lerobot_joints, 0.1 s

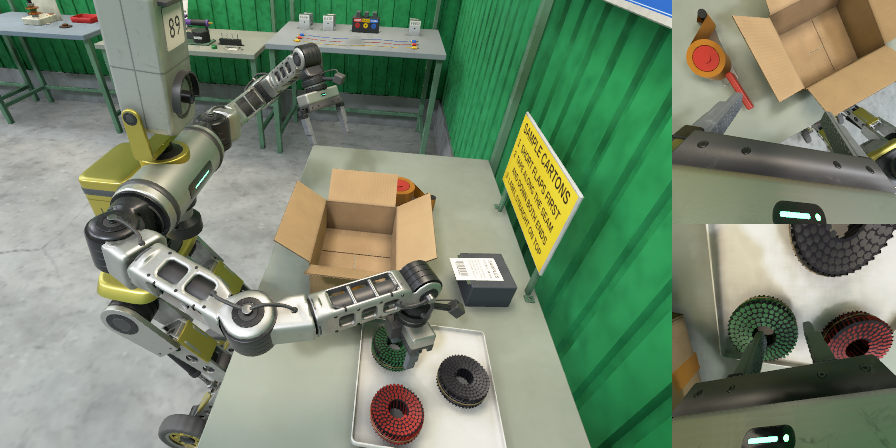R joints 81 25 -75 53 77 -94 3, 590 -214 54, 0 0 -100, 42 -91 0, 52. L joints 87 82 -48 121 110 -97 5, 356 299 273, 34 -28 -90, -65 -76 0, 110. Torso joints 314. Base. Camera 495 -676 753, -9 77 -63, 99 13 2
{"right_j1.pos": 80.9, "right_j2.pos": 24.6, "right_j3.pos": -75.0, "right_j4.pos": 53.4, "right_j5.pos": 76.8, "right_j6.pos": -94.1, "right_j7.pos": 2.6, "right_grip.pos": 47, "left_j1.pos": 86.9, "left_j2.pos": 81.9, "left_j3.pos": -47.8, "left_j4.pos": 121.2, "left_j5.pos": 109.8, "left_j6.pos": -97.0, "left_j7.pos": 4.7, "left_grip.pos": 100, "t1.pos": 313.7, "forward.pos": 0.0, "left.pos": 0.0, "turn_left.pos": 0.0}

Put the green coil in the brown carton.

{"right_j1.pos": 80.0, "right_j2.pos": 24.7, "right_j3.pos": -77.1, "right_j4.pos": 53.0, "right_j5.pos": 77.6, "right_j6.pos": -91.4, "right_j7.pos": 2.5, "right_grip.pos": 47, "left_j1.pos": 86.8, "left_j2.pos": 81.9, "left_j3.pos": -47.8, "left_j4.pos": 121.2, "left_j5.pos": 109.8, "left_j6.pos": -96.9, "left_j7.pos": 4.6, "left_grip.pos": 100, "t1.pos": 314.3, "forward.pos": -0.1, "left.pos": 0.0, "turn_left.pos": 0.0}
